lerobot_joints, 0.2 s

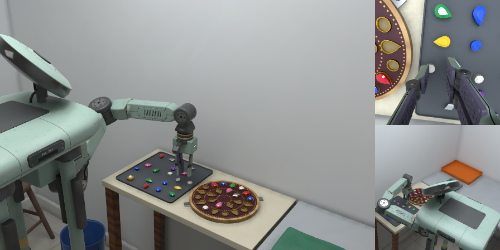R joints -25 106 78 109 71 95 92, 609 -242 70, 0 -1 -100, -3 100 -1, 26. Torso joints 545. Base. Camera -656 -950 913, 80 44 -41, 49 -87 2
{"j1.pos": -25.1, "j2.pos": 105.9, "j3.pos": 78.2, "j4.pos": 108.8, "j5.pos": 70.9, "j6.pos": 95.0, "j7.pos": 92.1, "grip.pos": 22, "t1.pos": 545.4, "forward.pos": 0.0, "left.pos": 0.0, "turn_left.pos": 0.0}

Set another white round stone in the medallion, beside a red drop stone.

{"j1.pos": -32.5, "j2.pos": 104.4, "j3.pos": 77.4, "j4.pos": 110.3, "j5.pos": 72.1, "j6.pos": 96.3, "j7.pos": 98.7, "grip.pos": 22, "t1.pos": 545.4, "forward.pos": 0.0, "left.pos": 0.0, "turn_left.pos": 0.0}
